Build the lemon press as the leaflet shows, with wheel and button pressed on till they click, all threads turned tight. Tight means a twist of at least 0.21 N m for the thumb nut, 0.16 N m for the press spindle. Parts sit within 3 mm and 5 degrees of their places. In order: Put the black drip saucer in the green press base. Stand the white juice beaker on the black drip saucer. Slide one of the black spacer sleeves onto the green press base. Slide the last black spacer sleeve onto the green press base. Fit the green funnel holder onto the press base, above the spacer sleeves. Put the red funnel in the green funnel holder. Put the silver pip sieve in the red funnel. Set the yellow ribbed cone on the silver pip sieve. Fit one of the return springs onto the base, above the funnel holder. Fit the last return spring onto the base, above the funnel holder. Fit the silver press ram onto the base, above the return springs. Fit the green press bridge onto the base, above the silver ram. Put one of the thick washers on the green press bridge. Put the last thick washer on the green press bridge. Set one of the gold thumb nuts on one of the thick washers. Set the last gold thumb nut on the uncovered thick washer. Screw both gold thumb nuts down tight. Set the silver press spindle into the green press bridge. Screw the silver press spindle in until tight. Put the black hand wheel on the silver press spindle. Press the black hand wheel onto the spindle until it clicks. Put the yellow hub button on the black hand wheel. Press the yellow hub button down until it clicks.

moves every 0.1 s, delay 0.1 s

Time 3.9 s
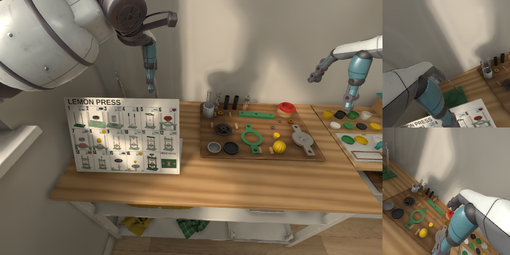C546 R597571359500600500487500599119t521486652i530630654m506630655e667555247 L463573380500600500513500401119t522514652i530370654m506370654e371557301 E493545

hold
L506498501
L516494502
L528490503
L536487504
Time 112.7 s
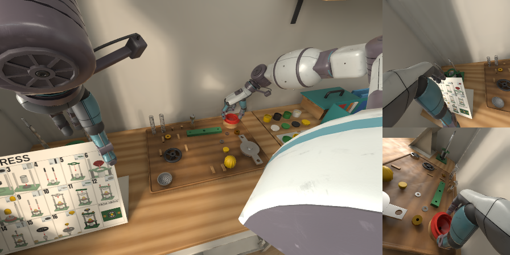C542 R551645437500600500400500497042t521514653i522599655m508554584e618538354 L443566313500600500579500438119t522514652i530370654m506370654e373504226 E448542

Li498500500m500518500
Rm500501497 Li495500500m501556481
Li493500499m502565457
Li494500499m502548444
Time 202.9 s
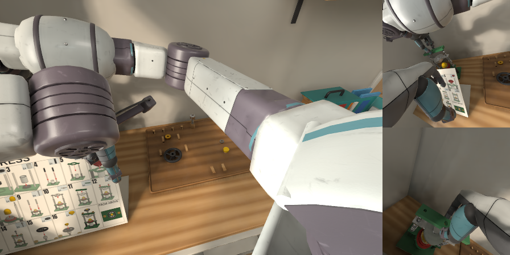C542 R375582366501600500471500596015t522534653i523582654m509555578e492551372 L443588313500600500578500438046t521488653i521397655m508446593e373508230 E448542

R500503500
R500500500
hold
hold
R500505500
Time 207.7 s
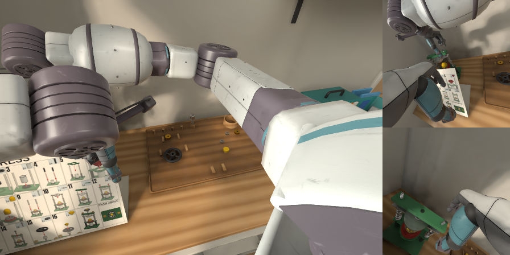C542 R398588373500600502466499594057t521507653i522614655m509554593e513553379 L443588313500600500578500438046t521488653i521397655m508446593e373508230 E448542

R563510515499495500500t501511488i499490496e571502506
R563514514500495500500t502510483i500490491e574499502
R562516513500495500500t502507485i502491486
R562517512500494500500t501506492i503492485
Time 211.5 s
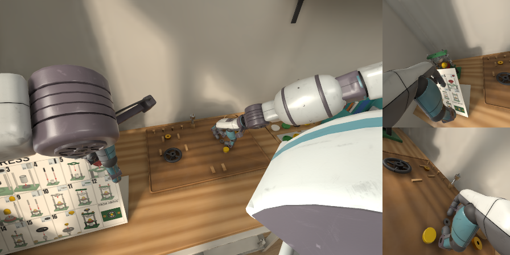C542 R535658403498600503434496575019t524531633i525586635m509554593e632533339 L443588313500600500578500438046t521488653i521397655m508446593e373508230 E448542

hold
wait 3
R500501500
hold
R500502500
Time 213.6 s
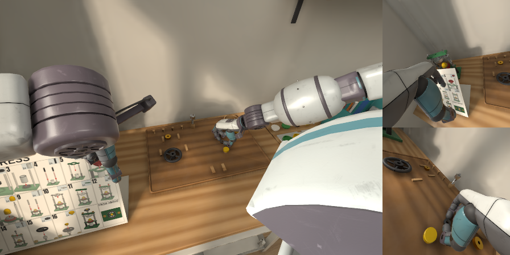C542 R534659403498600503434496575007t524537633i527575635m509554593e632534339 L443588313500600500578500438046t521488653i521397655m508446593e373508230 E448542

hold
Rt501504499i501497499m500500496
Rm500500496
Rm500500496
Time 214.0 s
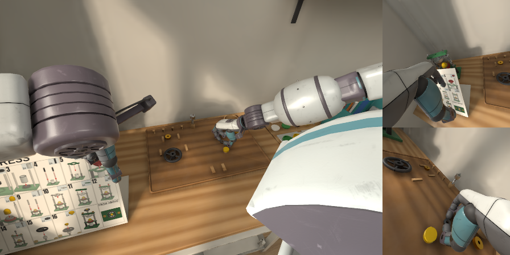C542 R534659403498600503434496575006t524537633i527574635m509554589e632534339 L443588313500600500578500438046t521488653i521397655m508446593e373508230 E448542

Rm500500496
Rm500500497
R500498501m500501499
R500494501m500501501
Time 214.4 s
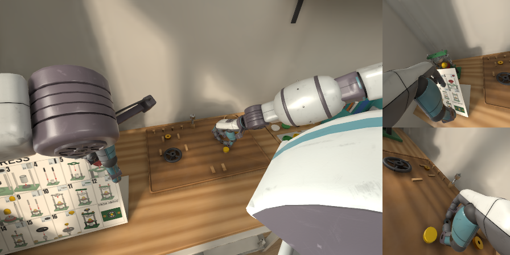C542 R534659403498600503434496575006t524538633i527574635m509554584e632534339 L443588313500600500578500438046t521488653i521397655m508446593e373508230 E448542

R500491500i500496499
R500489500t500504499
R498486499t500505498i500495498
R494482498t501506498i501494498m500500499
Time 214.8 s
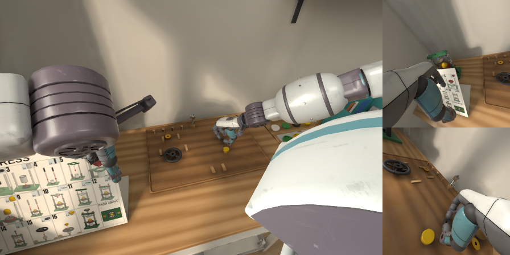C542 R535656403498600503434496575006t524538633i527574635m509555584e633532338 L443588313500600500578500438046t521488653i521397655m508446593e373508230 E448542

R485477497
R474472495499499501500t501508497i501493497m500500498
R462469493t501509497i502492496m500500498
R453468491
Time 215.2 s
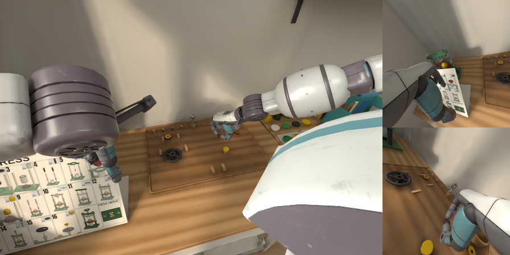C542 R528646401498600503433496574006t524538633i527574636m509555583e632529338 L443588313500600500578500438046t521488653i521397655m508446593e373508230 E448542

R446468489t501510496i502491496m500500497
R443469488499500501500e483518521
R442470488
R442470488499500501500
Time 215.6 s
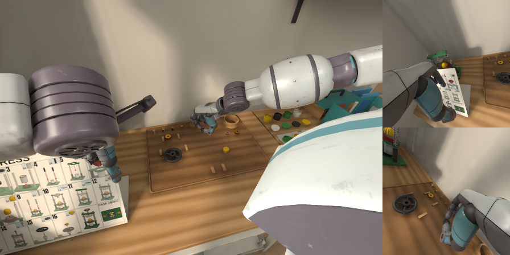C542 R506632397497600502433496574006t524538634i528574636m509555580e627533345 L443588313500600500578500438046t521488653i521397655m508446593e373508230 E448542

R442471487499500501500
R442471488
R442472488500500501500
R442472487499500502500
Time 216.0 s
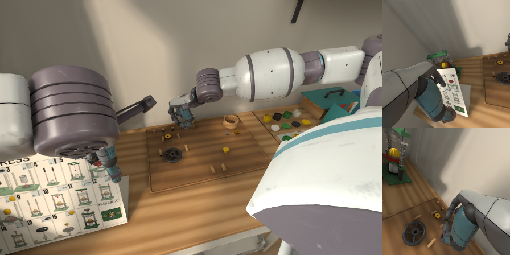C542 R480619391496600501433496575006t524538634i528574636m509555580e613541358 L443588313500600500578500438046t521488653i521397655m508446593e373508230 E448542

R442472487
R442471487499500501500e448513528
R442472486499500501500
R441472486500499502500
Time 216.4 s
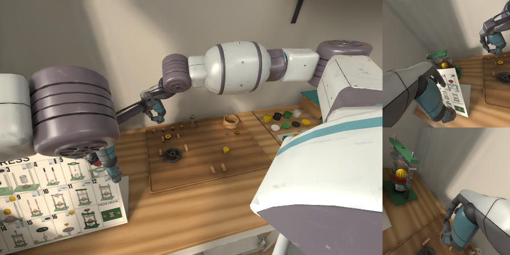C542 R455607385494600499434497575006t524538634i528574636m509555580e592549370 L443588313500600500578500438046t521488653i521397655m508446593e373508230 E448542

R442474486
R442472486499500501500e438504517
R442472485499500501500e437500514
R441473485500500502500e436498510
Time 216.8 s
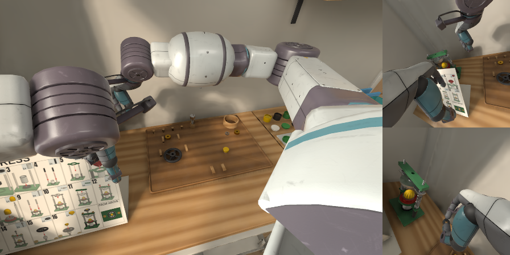C542 R429595379492600497433497574006t524538634i528574636m509555580e566552379 L443588313500600500578500438046t521488653i521397655m508446593e373508230 E448542

R441475485e435498506
R441475485500500501500e437496503
R440478484499500501500e436495499
R439480484e436494495
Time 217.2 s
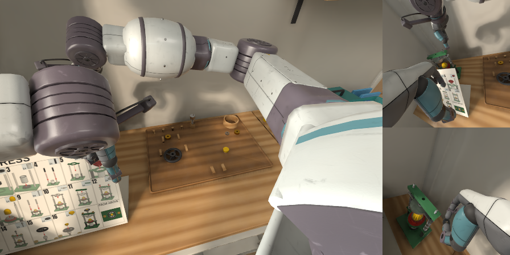C542 R404583372490599496433496574006t524538634i528574636m509555580e538551382 L443588313500600500578500438046t521488653i521397655m508446593e373508230 E448542

R438483485500500502500e437494491
R439488485e440495488
R443496485e445497486
R448503487500500501500e452500485
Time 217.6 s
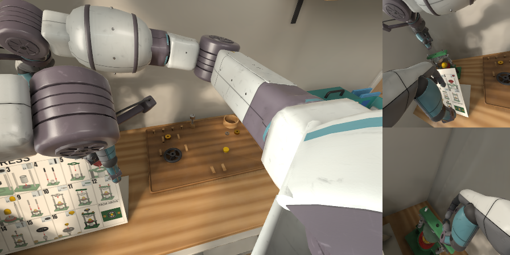C542 R377576366490599495433497574006t524538634i528574636m509555580e510548378 L443588313500600500578500438046t521488653i521397655m508446593e373508230 E448542

R461513491e465506487
R475519495e479510491
R488520498e493510496
R497517500e501508500
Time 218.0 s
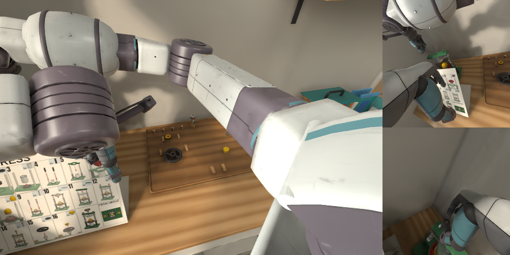C542 R359580361490599494433497574006t524538634i528574636m509555580e493550372 L443588313500600500578500438046t521488653i521397655m508446593e373508230 E448542

R501510501
R501505500500500501500
hold
hold
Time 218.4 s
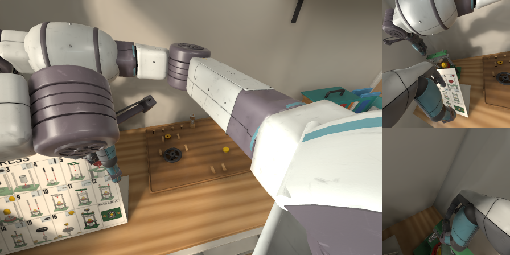C542 R358584361488599495433496575006t524538634i528574636m509555580e493551372 L443588313500600500578500438046t521488653i521397655m508446593e373508230 E448542

hold
hold
R500501503499500501500
R499502504
R500502503499500501500t503510496i501491495m500501499
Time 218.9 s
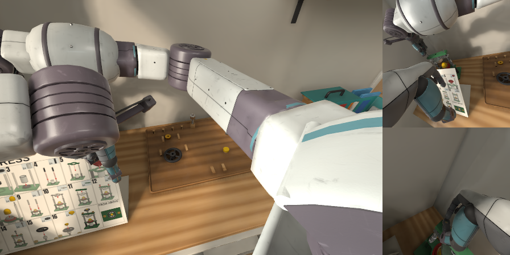C542 R358584361488599494433496574006t524538634i528574636m509555580e494552372 L443588313500600500578500438046t521488653i521397655m508446593e373508230 E448542

R500501501
R500503500
R500506500
R500507500
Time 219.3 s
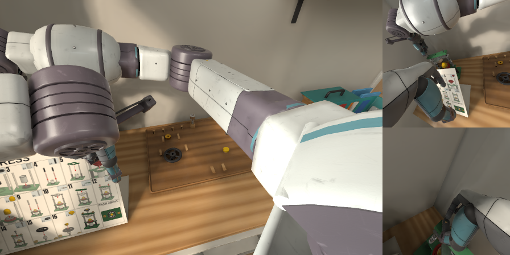C542 R358585362487599493433496575006t526538634i527574636m509556579e494553373 L443588313500600500578500438046t521488653i521397655m508446593e373508230 E448542

R500506500
R500504500
hold
hold
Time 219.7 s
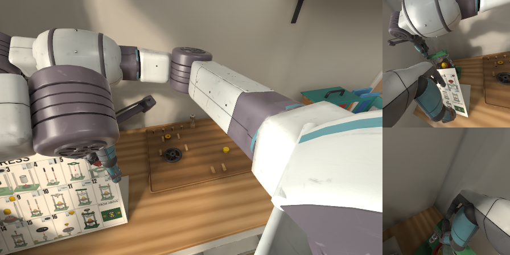C542 R358588362487599493433496575006t526538634i527573636m509556579e494554373 L443588313500600500578500438046t521488653i521397655m508446593e373508230 E448542

hold
R499505499
R499509498
R499510498
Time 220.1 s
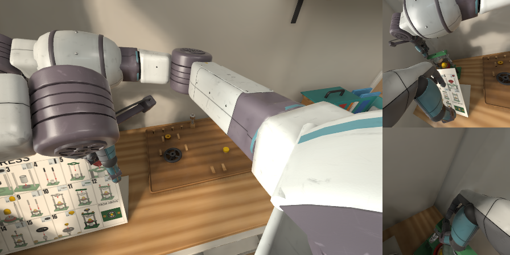C542 R358589362487599493433496575006t525538634i527574636m509556579e494555372 L443588313500600500578500438046t521488653i521397655m508446593e373508230 E448542

R499507499t501507497i501493497
R499504499t500502499i500497499
Rt500499500i500501500
hold
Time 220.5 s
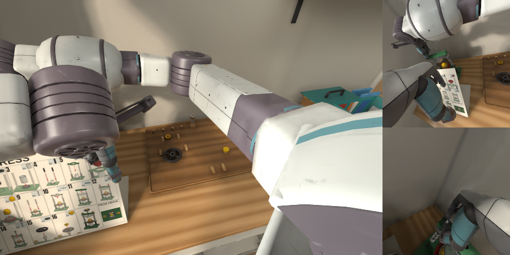C542 R358592362487599493433496575007t525538634i527574636m509556579e494556372 L443588313500600500578500438046t521488653i521397655m508446593e373508230 E448542

R500500499500501500500t500498500i500501500
Rt500497500i500505500m500499504
Rt500495500i499508500m500498508
Rt499494500i498509499m500498509
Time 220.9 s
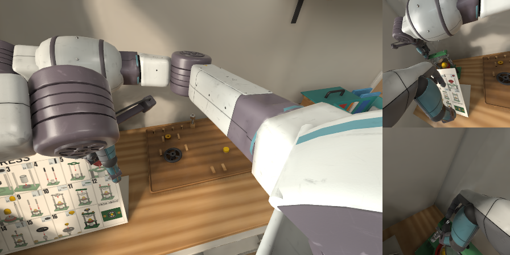C542 R358592361487599493434496575010t525536634i527577636m509555581e494556372 L443588313500600500578500438046t521488653i521397655m508446593e373508230 E448542

Rt499497499m500500508
Ri499502500m500501506
Rt500501500
Rm500500502
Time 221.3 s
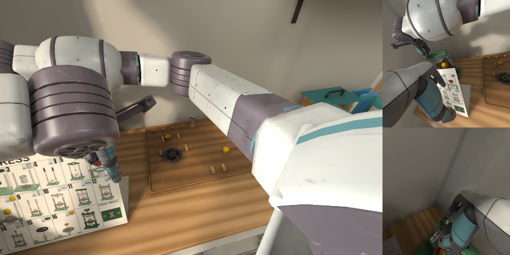C542 R358592361487599493434496575017t524532633i525584635m509554591e494556372 L443588313500600500578500438046t521488653i521397655m508446593e373508230 E448542

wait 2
R500491500
R500482500e500488501
R500472500
R503468500
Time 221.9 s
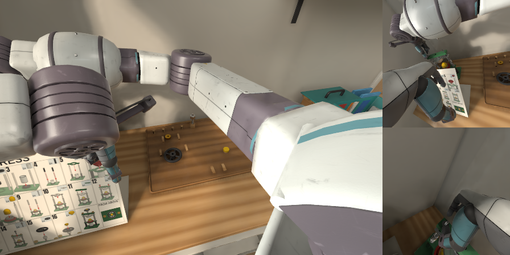C542 R358588361486599493434496575017t524532633i525584636m509554593e494554372 L443588313500600500578500438046t521488653i521397655m508446593e373508230 E448542

R512471502
R524478506
R541487511e538494514
R556494515t500498500i500502500e551496516
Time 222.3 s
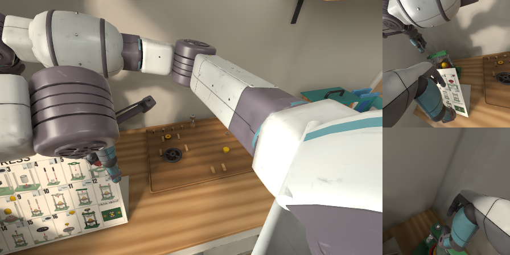C542 R363576363486599494434496575017t524532633i525584636m509554593e498549374 L443588313500600500578500438046t521488653i521397655m508446593e373508230 E448542

R563500516500500499500e559500515
R564506516e562503512
R562511516500501498500e563504509
R561514517500501498500e563503505
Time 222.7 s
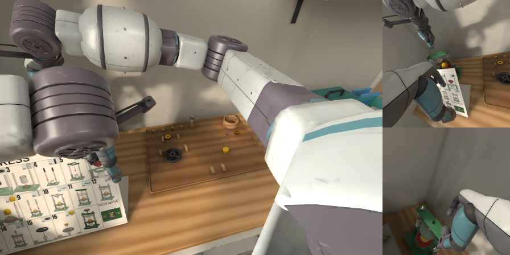C542 R388576369486599495434495575019t524531633i525586636m509554593e522549381 L443588313500600500578500438046t521488653i521397655m508446593e372508230 E448542

R561515517501501498500e564502501
R562517517e565502497
R561519517500500498500e566501494
R561521518500501498500e564499490
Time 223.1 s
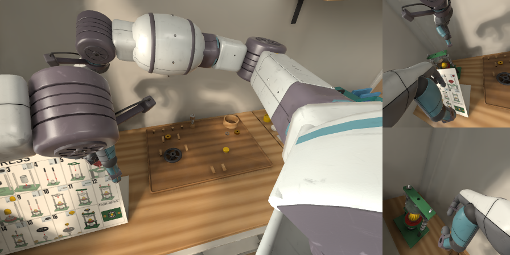C542 R415582377488599497435495576019t524531633i525586636m509554593e551550382 L443588313500600500578500438046t521488653i521397655m508446593e373508230 E448542

R559520518500501498500e563497486
R558520518501501498500e561493483
R558523518
R558524518500501498500
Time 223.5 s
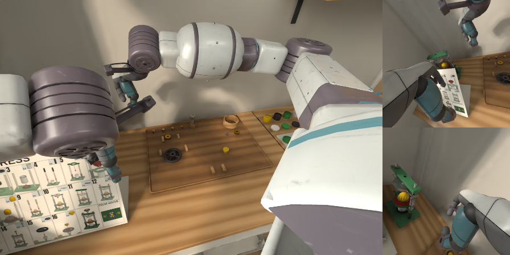C542 R441591385490599498436495577019t524531633i525586636m509554593e578549376 L443588313500600500578500438046t521488653i521397655m508446593e373508230 E448542

R558523519501501498500
R558524519501501498500
R557525519
R556525519501501499500
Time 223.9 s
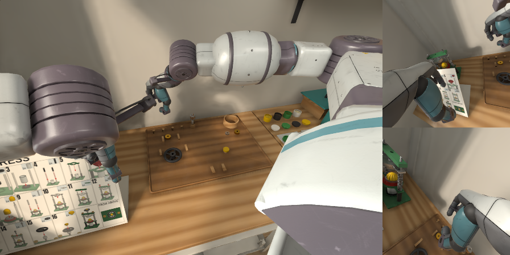C542 R466601393493600500437496578019t524531633i525586636m509554593e603544364 L443588313500600500578500438046t521488653i521397655m508446593e373508230 E448542

R556526519501501499500
R556526518501501498500
R556527518e531484471
R556528519500501499500e528487472
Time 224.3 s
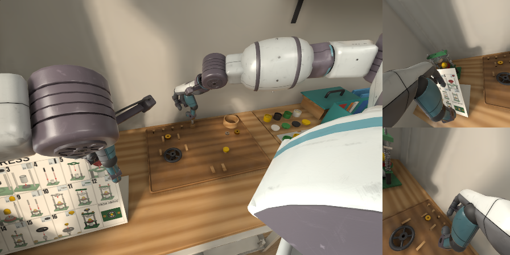C542 R491613401494600501438496578019t524531633i525586636m509554593e620537351 L443588313500600500578500438046t521488653i521397655m508446593e373508230 E448542

R556528519501501499500
R556529518501501499500
R555530516501501499500
R553531516501501499500
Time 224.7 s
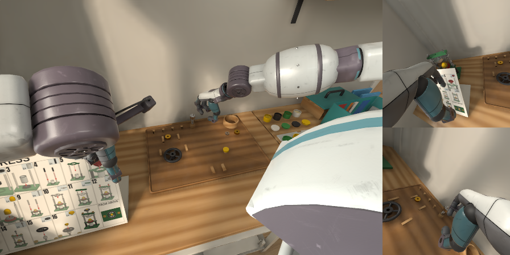C542 R516625409496600502439496579019t524531633i525586636m509554593e631531340 L443588313500600500578500438046t521488653i521397655m508446593e373508230 E448542

R549532515500501499500e508495489
R544533512500501499500
R532532509
R522530505
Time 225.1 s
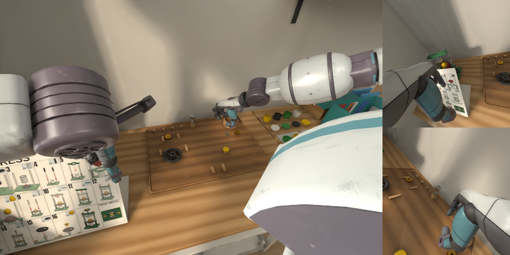C542 R537639415497600503439496580019t524531633i525586636m509554593e634527335 L443588313500600500578500438046t521488653i521397655m508446593e373508230 E448542

R510525503501500499500
R503518501
R500509500
R500503500
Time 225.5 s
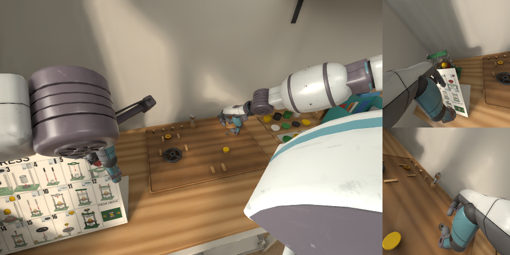C542 R543650417498600504439496579019t524531633i525586636m509554593e633530337 L443588313500600500578500438046t521488653i521397655m508446593e373508230 E448542

R500500500
hold
hold
hold
R500509500
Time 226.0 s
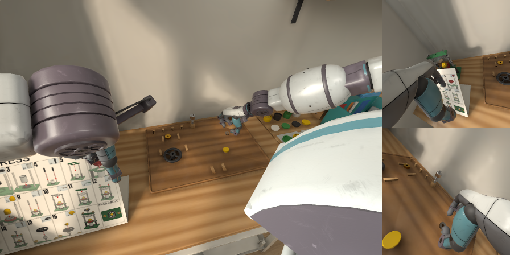C542 R543651417498600504440496580019t524531633i525586636m509554593e633531337 L443588313500600500578500438046t521488653i521397655m508446593e373508230 E448542

R500517501500501500500
R500518501
R500514500
R501507500
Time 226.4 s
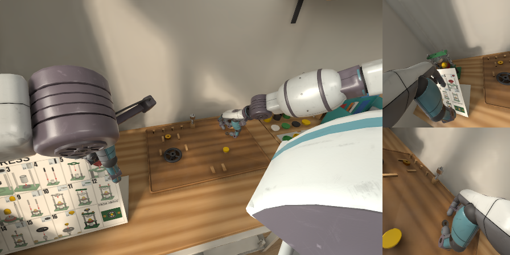C542 R543657417498600504440496580019t524531633i525586636m509554593e632534339 L443588313500600500578500438046t521488653i521397655m508446593e373508230 E448542

hold
hold
hold
hold
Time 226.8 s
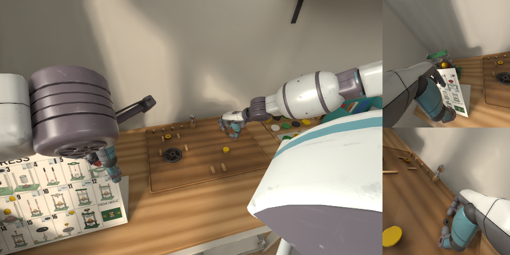C542 R544658417498600504440496580019t524531633i525586636m509554593e632535340 L443588313500600500578500438046t521488653i521397655m508446593e373508230 E448542

R500501500
hold
R500501500
R500502500
hold
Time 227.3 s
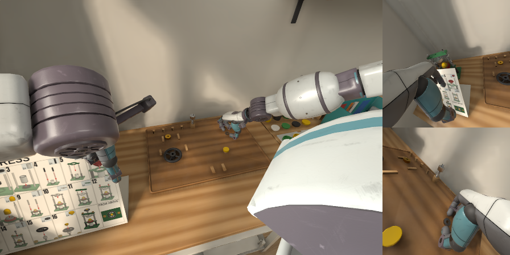C542 R544659417498600504440496580019t524531633i525586636m509554593e632535340 L443588313500600500578500438046t521488653i521397655m508446593e373508230 E448542

hold
Rt500502500i500498500
Rt500505500i501495500
Ri501495500
R499501500i501495500
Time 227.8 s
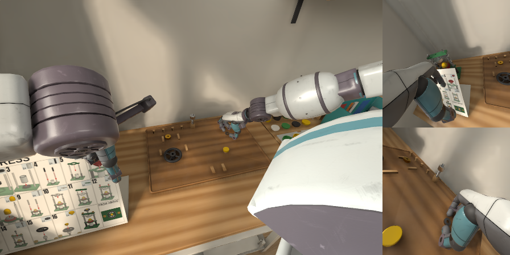C542 R544659417498600504440496580015t524533633i526583635m509554593e632535340 L443588313500600500578500438046t521488653i521397655m508446593e373508230 E448542

Ri500495500
R500501500t500501500i500495500
Rt500502500i500495500
Rt500503500i501495500
